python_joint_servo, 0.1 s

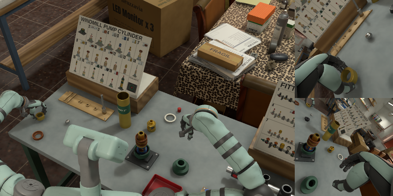R joints 110 117 -50 125 144 -94 52, 419 -302 241, 0 0 -100, 94 35 0, 33, tips 13 17 104, 20 62 106, 5 62 105. L joints 83 85 -60 76 128 -65 -8, 652 405 30, 0 0 -100, -85 53 0, 35, tips 13 -17 104, 20 -64 105, 5 -64 105. Torso joints 101. Base. Camera -414 -245 1214, 72 8 -69, 10 -100 -1
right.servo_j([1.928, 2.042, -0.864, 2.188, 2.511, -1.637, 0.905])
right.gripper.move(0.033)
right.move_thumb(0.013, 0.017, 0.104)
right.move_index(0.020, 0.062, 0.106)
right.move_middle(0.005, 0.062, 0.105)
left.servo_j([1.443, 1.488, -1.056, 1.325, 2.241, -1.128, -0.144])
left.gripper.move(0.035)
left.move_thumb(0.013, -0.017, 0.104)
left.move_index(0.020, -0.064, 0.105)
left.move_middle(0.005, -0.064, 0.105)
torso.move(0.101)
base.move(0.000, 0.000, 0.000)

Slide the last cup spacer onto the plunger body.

right.servo_j([1.928, 2.043, -0.865, 2.188, 2.510, -1.636, 0.904])
right.move_thumb(0.013, 0.016, 0.104)
left.servo_j([1.470, 1.503, -1.056, 1.375, 2.223, -1.141, -0.082])
left.gripper.move(0.020)
left.move_thumb(0.014, -0.026, 0.102)
left.move_index(0.020, -0.058, 0.104)
left.move_middle(0.005, -0.058, 0.104)
